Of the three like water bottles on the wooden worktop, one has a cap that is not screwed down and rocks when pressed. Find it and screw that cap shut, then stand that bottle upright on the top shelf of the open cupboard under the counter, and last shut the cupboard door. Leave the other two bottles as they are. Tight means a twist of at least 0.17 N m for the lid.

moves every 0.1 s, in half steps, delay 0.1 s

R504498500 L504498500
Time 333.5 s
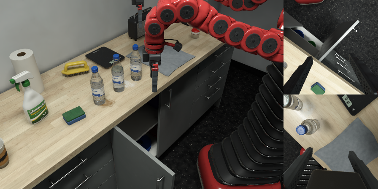C540 R493648574500600500495500600080e542585578 L508648441500600500505500400080e557586438

R498502498502500502500
R488508495508502506500
R469518484515504515500e496526466
R445526471523506525500e491550443
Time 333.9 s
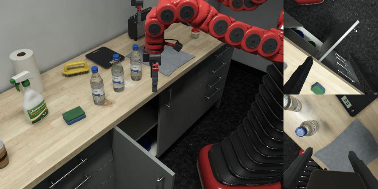C540 R491650573497600504496496600080e542586575 L508648441500600500505500400080e557586438

R429528446528512535500e498558422 L502498500
R424526418530518546500e505568398 Le494498504
R433512394527524553500e520570387 Le494500504
R450502377521528559500e534570380 Le494498504
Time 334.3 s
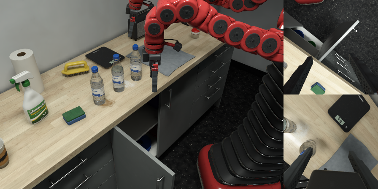C540 R479655563477595521507480598080e542594564 L508648441500600500505500400080e557586438

R472498388513528555500e540568392 Le498496504
R492496412508524544500e536556414
R507496436502520534500e535542438
R509494444500516530500e533542442
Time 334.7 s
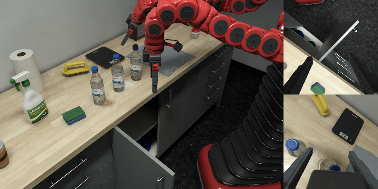C540 R474655542453581534531479593080e551607541 L508648441500600500505500400080e557586438

R509496446500514530500e534566428
R513500449501514528500e541588406
R524510459503514524500e547590404
R530514467503512522500e550580412
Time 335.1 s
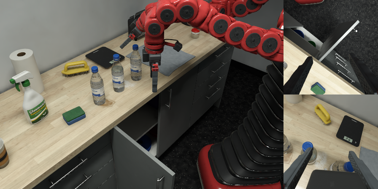C540 R476654534443573538541486590080e556616531 L508648441500600500505500400080e557586438

R529514471505512522500e550568422
R528512469505510522500e548560428
R526520467507506526500e556570429
R526540461508498530500e574592426
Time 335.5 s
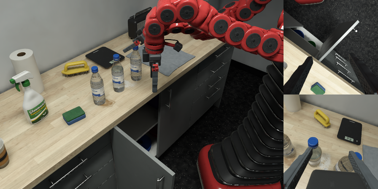C540 R480657528436564543549491587080e567629517 L508648441500600500505500400080e557586438

R528560461512492533500e590618428
R522582465512482531500e589634450
R508598470512470531500e581640488 Le496498502
R495606482509462526500
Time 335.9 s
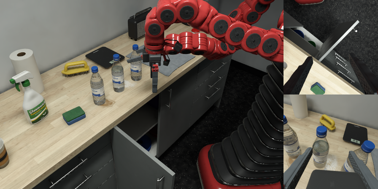C540 R484669521423549541544495590080e582648505 L508648441500600500505500400080e557586438

R492604494505462524500
R496584502499468518500
R498556506497478516500
R500528506497486510500
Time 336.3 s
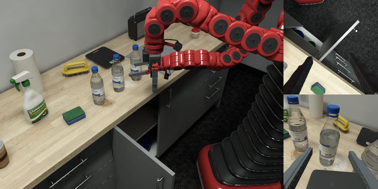C540 R483687520410537524525498597080e593667510 L508648441500600500505500400080e557586438

hold
hold
R502498502
hold
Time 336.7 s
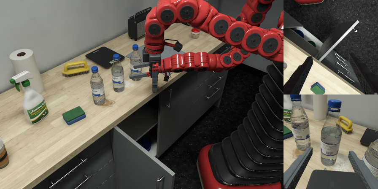C540 R483690520408535520521499598080e595671512 L508648441500600500505500400080e557586438

hold
hold
hold
R504496504
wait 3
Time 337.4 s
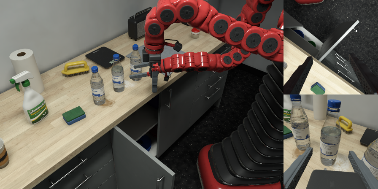C540 R483690520408535520521499598080e596671512 L508648441500600500505500400080e557586438

R494500504
R482502505
R459508510498500502500
R439514513
R421520516
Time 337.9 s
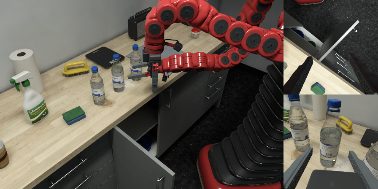C540 R478691521408534520521500598080e589673516 L508648441500600500505500400080e557586438

R415524520
R423522518
R435520517
R455516514
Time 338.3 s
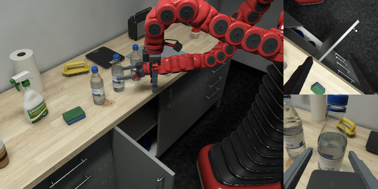C540 R464695523408533521522500598080e576673522 L508648441500600500505500400080e557586438

R469508510
R486506505
hold
hold
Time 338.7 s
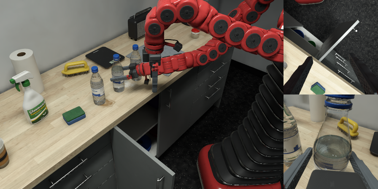C540 R457698525408534520521500598080e568671526 L508648441500600500505500400080e557586438

R502498502500500500494
hold
hold
R502496500500500500494
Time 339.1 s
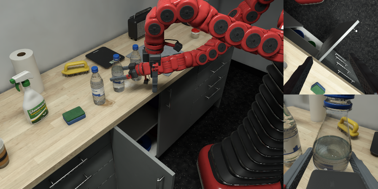C540 R457698525408534520521500598074e568671526 L508648441500600500505500400080e557586438

hold
R502496500500500500494
hold
R504498502500500500494
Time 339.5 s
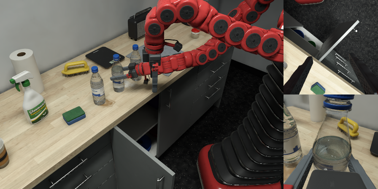C540 R457698525408534520521500598063e568671526 L508648441500600500505500400080e557586438

hold
hold
hold
R502498502500500500494
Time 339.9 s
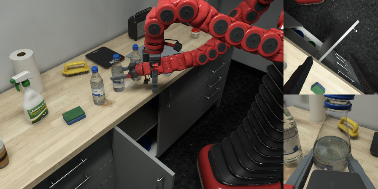C540 R457698525408534520521500598062e568671526 L508648441500600500505500400080e557586438

hold
hold
R504488500 L496502506498492504472
R504478500 L486506509496482508500
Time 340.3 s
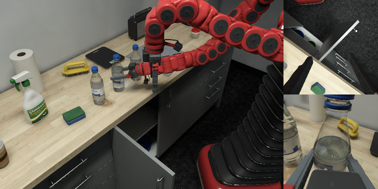C540 R457698525408534520521500598061e568671526 L508648441500600500505500400080e557586438

R506460500 L471508521495462516500e495528520
R514448499500498502500 L458504530497446524500e493544528
R545454488500496502500 L452498544502432530500
R573472480500494502500 L451490550510424533500
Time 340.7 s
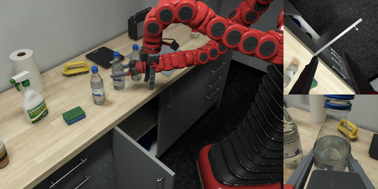C540 R458693525408534520521500598061e570669525 L503650444492600497526499403052e557590441

R596488469500494502500 L457478554518420531500
R600496457500494502500e599508445 L463472556525418527500e503510524
R593504435500492500500e591502443 L469468557529418523500
R580508416502490500500e575502450 L479472557531418516500
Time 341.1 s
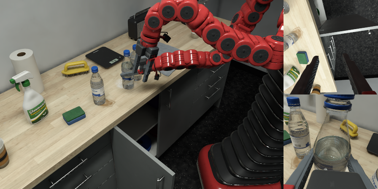C540 R473689520407534515516501599061e586670517 L494647453475597497568515428052e557595447

R565508397502488502500 L489480560534420510500e492512530
R554506387500486502500 L495488560534418502500e491496524
R550506384500486500500 L505500558532418494500e487492525
R548508390500486500500 L517510557529418485500
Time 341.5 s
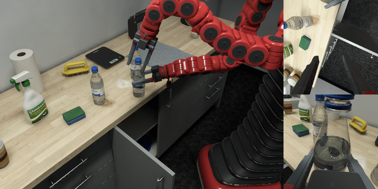C540 R486691503406534508509500600061e599670509 L490643463469595502592531476052e556596452

R541506408500488500500 L529524556523420477500
R532504426498490500500 L537538556517420471500
R523500449 L548550550508426464500
R516498467500496500500e500500492 L550548545502434464500e476472537
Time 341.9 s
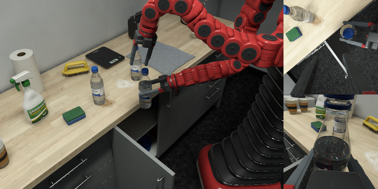C540 R494693485406534501502500600061e604672504 L494648473480598504594518530052e552597459

R509496484e500504496 L546540534500452470500e480474531
R506496494500498500500e500504498 L535524522497468480500
Re496502502 L523510511499484490500
hold
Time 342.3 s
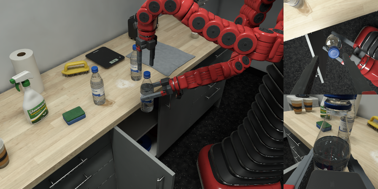C540 R495694480406534500500500600061e605673502 L501656480498600501580501560052e549594464

L506500502
hold
hold
hold
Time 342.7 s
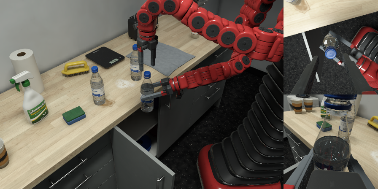C540 R495694480406534499500500600061e605673502 L502656480500600500578500562052e549594465

hold
L506496502
hold
L506496502
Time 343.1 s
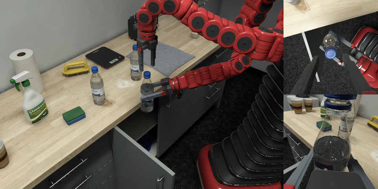C540 R495694480406534499500500600061e605673502 L502656480500600500579500562052e549594465

hold
hold
L504506502
L504516502
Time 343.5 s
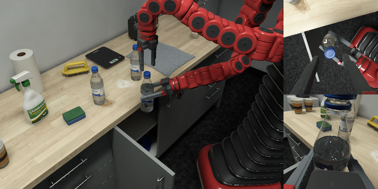C540 R495694480406534499500500600061e605673502 L503656480500600500579500562052e549594465

L504530502
L504538502498500500500
L504536502
L504526502
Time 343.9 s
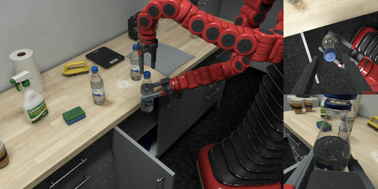C540 R495694480406534499500500600061e605673502 L503663481501600500579500562052e549598465

hold
hold
L502496500
L502498500500500502494
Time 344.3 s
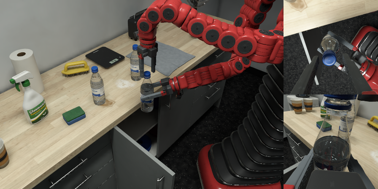C540 R495694480406534499500500600061e605673502 L503665481501600499579500562052e549599465

hold
L504496502500500500494
L504496502500500500494
L504496502500500500494
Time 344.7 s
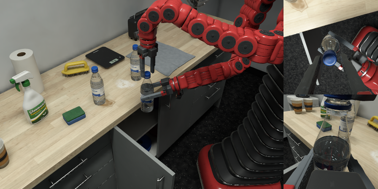C540 R495694480406534499500500600061e605673502 L503665480500600499579500562043e550599465

L502498502500500500494
L502498502500500500494
L504498502500500500494
L504496504500500500494
